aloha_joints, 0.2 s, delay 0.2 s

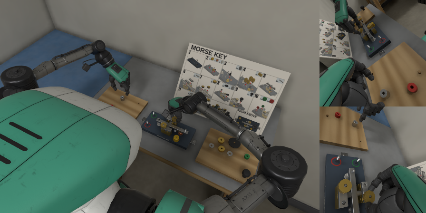R joints 96 37 -103 99 79 -43 16, 514 -21 72, 0 -3 -100, 63 78 -3, 10, tips 12 29 124, 19 64 125, 7 45 70, -10 42 62, -22 41 56. L joints 87 51 -90 67 125 -76 -83, 542 268 78, 0 0 -100, 3 100 0, 32, tips 15 -15 124, 15 -80 126, 6 -44 74, -10 -40 66, -21 -39 59. Torso joints 281. Base. Camera -45 -220 849, 58 28 -77, 44 -90 1
[1.527, 0.896, -1.570, 1.165, 2.182, -1.329, -1.452, 0.33, 0.015, -0.015, 0.124, 0.015, -0.080, 0.126, 0.006, -0.044, 0.074, -0.010, -0.040, 0.066, -0.021, -0.039, 0.059, 1.682, 0.649, -1.803, 1.735, 1.371, -0.754, 0.280, 0.10, 0.012, 0.029, 0.124, 0.019, 0.064, 0.125, 0.007, 0.045, 0.070, -0.010, 0.042, 0.062, -0.022, 0.041, 0.056, 0.281, 0.000, 0.000, 0.000]

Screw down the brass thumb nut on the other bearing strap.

[1.527, 0.897, -1.570, 1.166, 2.182, -1.329, -1.452, 0.34, 0.015, -0.014, 0.124, 0.015, -0.080, 0.125, 0.006, -0.044, 0.074, -0.010, -0.040, 0.066, -0.021, -0.039, 0.059, 1.683, 0.648, -1.803, 1.736, 1.369, -0.755, 0.283, 0.16, 0.016, 0.025, 0.124, 0.015, 0.069, 0.125, 0.007, 0.045, 0.070, -0.010, 0.042, 0.062, -0.021, 0.041, 0.055, 0.281, 0.000, 0.000, 0.000]
